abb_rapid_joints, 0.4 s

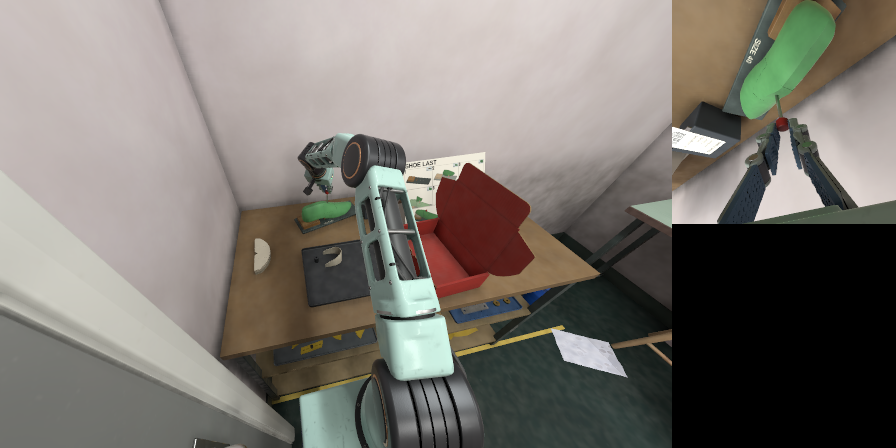R joints 7 57 23 64 -57 41 67, 811 -23 969, 52 -25 -82, 48 88 3, 16. Torso joints 384. Base. Head -13 43. Camera 1 117 1526, 71 -16 -68, -22 -98 0
MoveAbsJ [7.4,57.2,22.8,63.5,-57.1,41.1,67.4], vmax, fine, tool0;
g_MoveTo 15.8;
Set_torso [384.0];
Set_base [0.0,0.0,0.0];
Set_head [-12.6,43.0];

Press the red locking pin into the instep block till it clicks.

MoveAbsJ [7.3,57.4,22.6,63.6,-57.2,40.8,67.7], vmax, fine, tool0;
g_MoveTo 8.0;
